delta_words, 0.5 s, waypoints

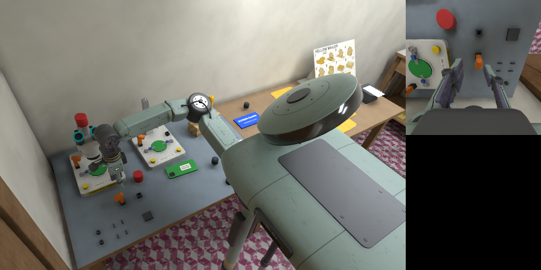R -284 898 651, 0 100 0, 50 0 -86, 43. Base. Camera 1036, 4 69 72, 100 -6 0

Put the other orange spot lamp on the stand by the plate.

R left 5 down 20 near 25 tipaway 0 B500500500
